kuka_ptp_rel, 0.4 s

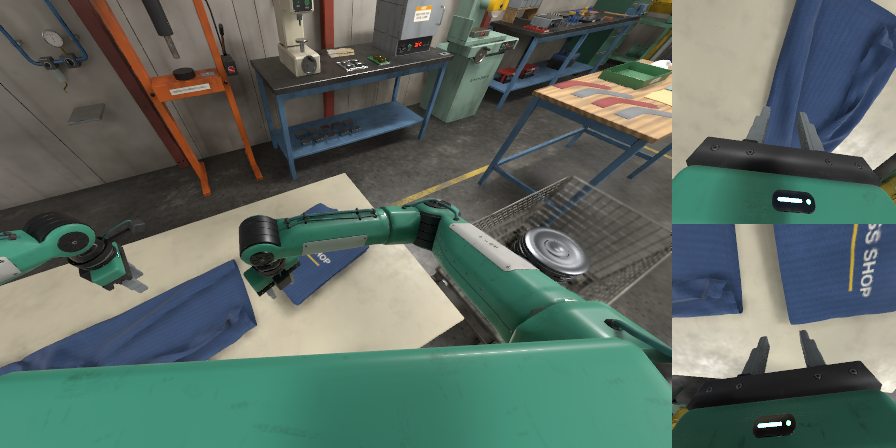R joints 64 1 -86 108 66 -100 63, 365 126 952, 0 1 -100, 65 -76 -1, 45. L joints 69 92 -89 119 81 -73 -23, 400 499 948, 0 0 -100, -79 -62 0, 41. Torso joints 715. Base. Head -3 52. Camera 130 -1 1499, 62 -3 -79, -5 -100 0

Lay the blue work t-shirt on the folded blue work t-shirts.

R: PTP_REL {A1 -0.46, A2 -1.06, A3 -0.43, A4 -1.15, A5 -0.53, A6 0.25, A7 0.52}
R: GRIP(52.4)
L: PTP_REL {A1 -0.33, A2 -1.56, A3 0.02, A4 -0.26, A5 -0.50, A6 -0.01, A7 5.36}
L: GRIP(51.5)
